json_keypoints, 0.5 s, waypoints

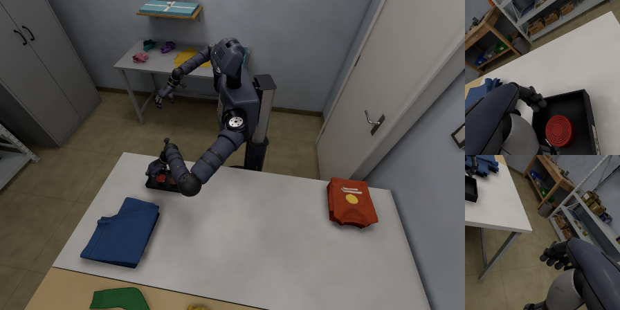R 449 -300 993, 15 9 -98, 85 49 18, 71, tips 15 4 124, 21 89 125, 4 90 125, -13 90 121, -26 88 109. L 508 164 876, 2 0 -100, -99 -10 -2, 63, tips 15 -8 124, 23 -86 125, 6 -86 125, -10 -41 66, -21 -39 59. Base. Camera 231 915 1908, -12 -62 -78, -98 18 2
{"right": {"points": [430.4, -310.2, 1111.0, 410.0, -321.8, 984.9, 487.2, -277.3, 1000.8], "thumb": [14.6, 3.8, 124.3], "index": [21.1, 89.1, 125.2], "middle": [4.0, 89.6, 125.3], "ring": [-12.9, 90.2, 121.3], "little": [-26.4, 88.0, 109.4]}, "left": {"points": [506.5, 163.9, 996.2, 467.0, 160.0, 875.6, 549.6, 168.2, 876.9], "thumb": [14.8, -7.8, 124.3], "index": [23.4, -85.9, 125.4], "middle": [6.3, -85.9, 125.2], "ring": [-9.8, -40.7, 65.6], "little": [-21.1, -39.0, 59.3]}, "base": [0.0, 0.0, 0.000]}

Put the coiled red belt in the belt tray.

{"right": {"points": [430.6, -310.2, 1110.9, 410.2, -321.9, 984.8, 487.4, -277.3, 1000.7], "thumb": [14.7, 3.9, 124.3], "index": [21.0, 89.2, 125.0], "middle": [4.0, 90.0, 125.2], "ring": [-12.9, 90.3, 121.2], "little": [-27.2, 91.7, 108.0]}, "left": {"points": [502.4, 166.6, 1040.6, 469.6, 163.0, 918.0, 551.8, 173.4, 923.8], "thumb": [14.9, -8.3, 124.3], "index": [23.3, -85.7, 125.5], "middle": [6.3, -85.4, 125.2], "ring": [-9.8, -40.6, 65.1], "little": [-21.5, -39.6, 59.0]}}
